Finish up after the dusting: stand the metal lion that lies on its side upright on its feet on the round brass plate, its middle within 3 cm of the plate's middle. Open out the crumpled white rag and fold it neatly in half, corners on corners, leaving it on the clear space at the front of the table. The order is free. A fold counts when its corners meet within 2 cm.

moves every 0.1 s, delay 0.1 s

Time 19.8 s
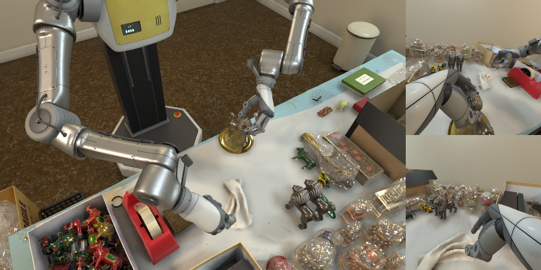C551 R514673324541582540570500428016t515528634i516573635m507547580r490544571e399633367 L534668398435570470452493587035t514475634i527427635m506421635r489454560e585597509

L498504501t504462487
L498503501t504462486
L498504501t505462486
L498505502t505462486
L499498501t505462486
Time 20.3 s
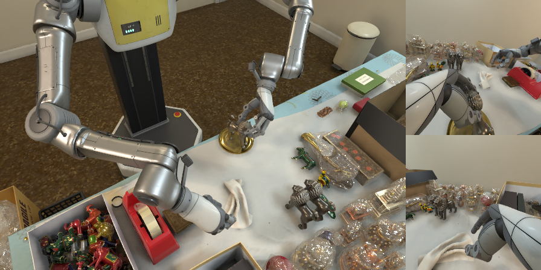C551 R514673324541582540570500428016t515528634i516573635m507547580r490544571e399633367 L534670398435569469452494588035t514475634i527427635m506421635r489454560e585599508

Lt505462486
Lt505462486
Lt505462486
Lt505462486
Lt505462486
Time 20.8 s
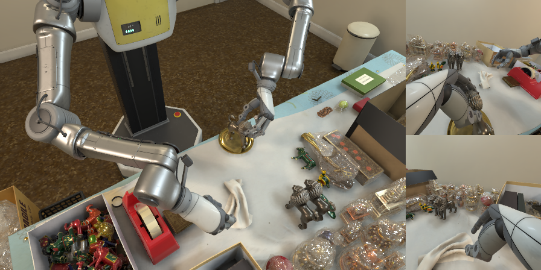C551 R514673324541582540570500428016t515528634i516573635m507547580r490544571e399633367 L534670398435570470452493588035t514475634i527427635m506421635r489454560e585599508

L497499501t503474493i498512497m500514496
Lt501494499i499503499m500503499
Lt500501500i500499500m500499500
hold
hold
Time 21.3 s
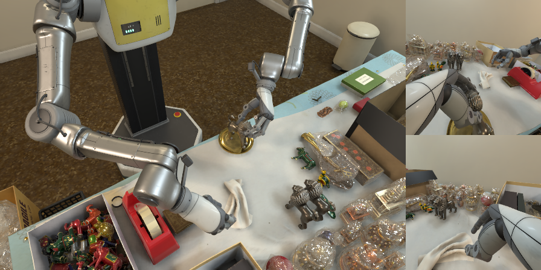C551 R514673324541582540570500428016t515528634i516573635m507547580r490544571e399633367 L534670398435570470452493588039t514478634i527425635m506419635r489454560e585599508

Lt500500499i500499500m500499500
Lt500503500i500497500m500497500
Lt499507500i499491500m500493500r500502504
Lt498509500i499487500m500491500r500503507
Li499491500r500503507
Lt500503500i499497500m501498500r500501506
Lm501501500r500500504
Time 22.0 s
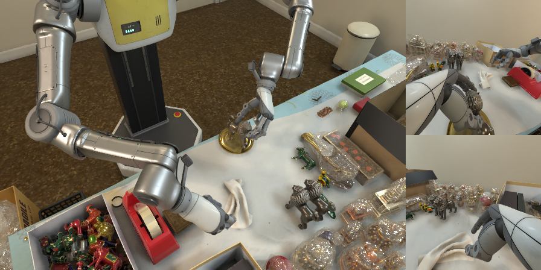C551 R514673324541582540570500428016t515528634i516573635m507547580r490544571e399633367 L534670398435570470452493588060t513487634i526412635m506410635r489457568e585599508

L500497502t500499500m500503500
L503492503m500502500
L506485505r500500501
L511478506
L514472506
